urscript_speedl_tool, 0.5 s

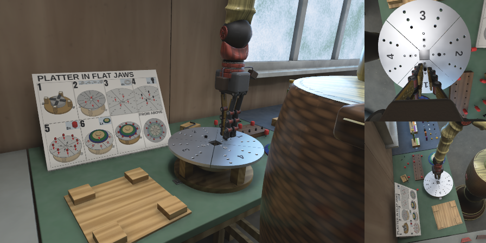R 144 258 700, 0 100 -1, -55 1 84, 13. Camera 1202, 1 32 95, 100 -3 0

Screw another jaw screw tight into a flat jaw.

speedl(in_tool([0.006, 0.009, 0.016, 0.00, 0.00, 0.00]), a=5)
rq_move(230)
